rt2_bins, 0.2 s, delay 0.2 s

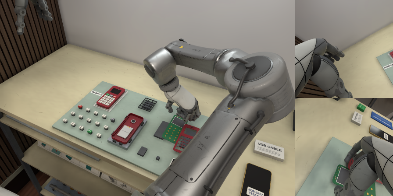R 639 -234 41, 19 11 -98, -18 -97 -15, 40, tips 12 11 130, 16 87 128, 7 47 80, -11 44 71. L 595 262 323, 0 0 -100, -100 0 0, 104, tips 9 10 133, 25 -112 135, 7 -113 135, -11 -113 131. Camera 25 -299 628, 73 23 -65, 32 -95 2

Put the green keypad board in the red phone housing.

0 128 128 124 128 128 128 182 128 131 130 128 124 128 128 128 126 128 128 126 128 128 128 128 128 128 0 128 128 128 128 128 128 128 128 128 128 128 128
